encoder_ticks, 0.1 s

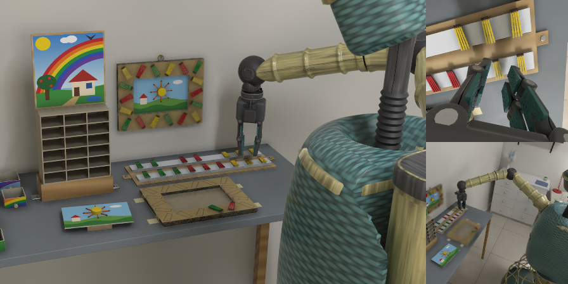R joints 111 38 57 82 111 74 -106, 869 -263 845, -1 1 -100, -60 -80 0, 30. Torso joints 516. Base. Camera -745 789 1641, 80 -46 -38, -49 -87 4
3313,2476,2694,2982,3308,2887,837,30,516,0,0,2048

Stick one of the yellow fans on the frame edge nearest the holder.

3265,2486,2750,2915,3274,2920,567,30,516,0,0,2048
